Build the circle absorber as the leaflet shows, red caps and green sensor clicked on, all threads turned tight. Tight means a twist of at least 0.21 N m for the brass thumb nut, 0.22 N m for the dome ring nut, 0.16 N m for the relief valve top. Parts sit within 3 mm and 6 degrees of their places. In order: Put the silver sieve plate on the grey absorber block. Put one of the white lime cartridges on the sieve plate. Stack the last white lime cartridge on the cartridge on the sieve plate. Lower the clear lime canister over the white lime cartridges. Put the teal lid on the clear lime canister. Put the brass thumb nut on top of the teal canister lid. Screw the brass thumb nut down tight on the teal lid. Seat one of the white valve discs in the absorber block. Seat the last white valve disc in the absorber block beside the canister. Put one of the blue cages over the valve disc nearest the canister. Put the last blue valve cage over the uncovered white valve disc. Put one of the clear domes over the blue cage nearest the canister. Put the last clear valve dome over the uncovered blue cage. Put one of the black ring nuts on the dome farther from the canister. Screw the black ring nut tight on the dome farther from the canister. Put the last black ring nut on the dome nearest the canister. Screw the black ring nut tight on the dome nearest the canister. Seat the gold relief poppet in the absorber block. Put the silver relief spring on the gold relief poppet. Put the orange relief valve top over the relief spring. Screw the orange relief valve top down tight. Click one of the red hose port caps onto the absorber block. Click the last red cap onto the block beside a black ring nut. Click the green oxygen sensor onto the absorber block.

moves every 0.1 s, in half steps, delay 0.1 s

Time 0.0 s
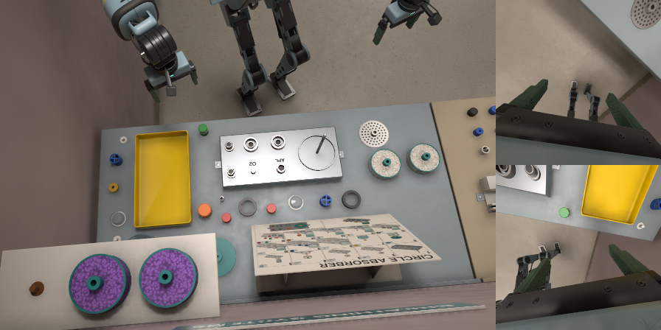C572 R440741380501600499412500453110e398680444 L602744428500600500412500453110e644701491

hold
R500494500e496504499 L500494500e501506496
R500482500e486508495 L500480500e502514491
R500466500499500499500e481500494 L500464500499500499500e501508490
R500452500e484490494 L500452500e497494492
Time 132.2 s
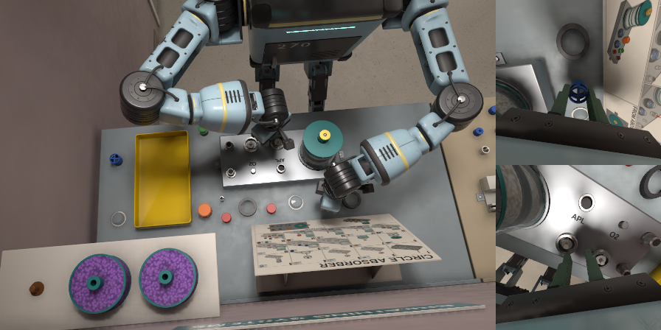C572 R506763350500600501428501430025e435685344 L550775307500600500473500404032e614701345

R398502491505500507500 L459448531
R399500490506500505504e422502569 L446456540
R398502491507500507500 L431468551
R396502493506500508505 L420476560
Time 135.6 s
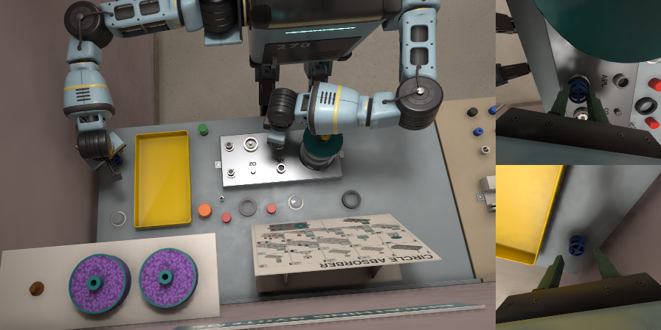C572 R386773340482597518428500430056e391700405 L515767352500600500473500404032e589693344

hold
hold
hold
hold
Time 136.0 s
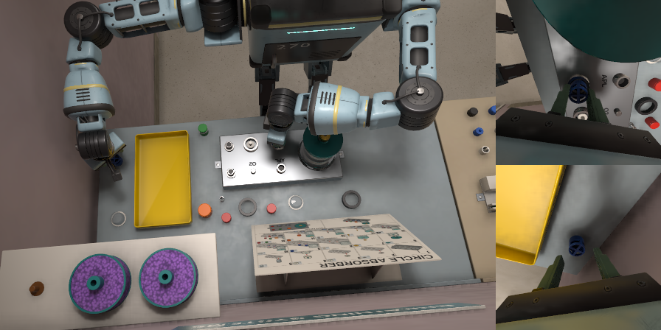C572 R385773340482597518428500430056e391700405 L515767352501600500473500404032e589693344

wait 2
L501500499
L504502498
L504502501
L500502503
L497502503
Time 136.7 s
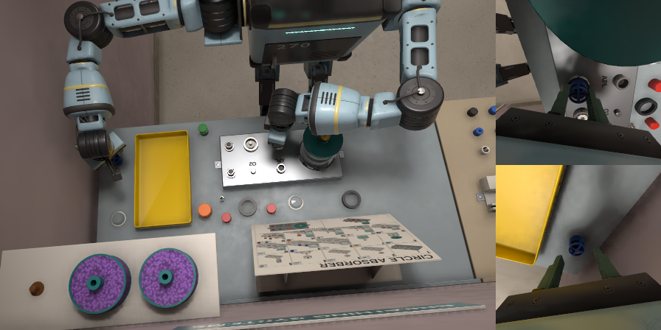C572 R385773340482597518428500430056e391700405 L515767352500600500473500404032e590694343

L497502503
L497502500
L496504499
L497502497
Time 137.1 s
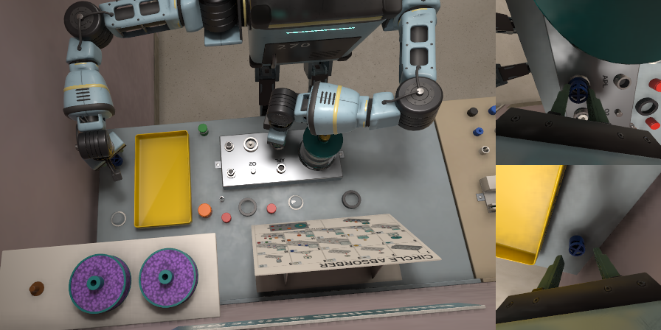C572 R385773340482597518428500430056e391700405 L515767352501600499473500404032e589694344

L498502496
L501502496
L503502497
L504502498
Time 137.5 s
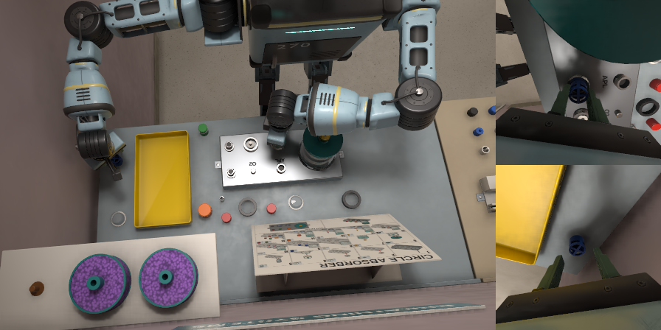C572 R386773340482597518428500430056e391700405 L515768352501600500473500404032e589694344

L504502501
L502502504
L500502506
L497502506
